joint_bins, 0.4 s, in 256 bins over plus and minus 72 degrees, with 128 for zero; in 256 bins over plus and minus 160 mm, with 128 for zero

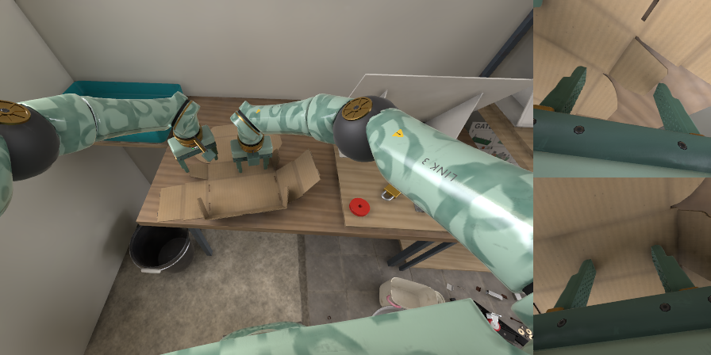R joints 86 -5 -124 40 -94 64 -152, 594 -35 16, 12 0 -99, 2 -100 0, 69. L joints 92 8 -125 52 -96 63 -131, 615 121 45, 15 2 -99, -36 93 -4, 83. Torso joints 319. Base. Head -9 54. Camera 142 -11 585, 58 -9 -81, -15 -99 0

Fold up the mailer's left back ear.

128 128 128 128 128 128 128 162 125 135 130 133 128 119 129 191 128 128 128 128 128 128
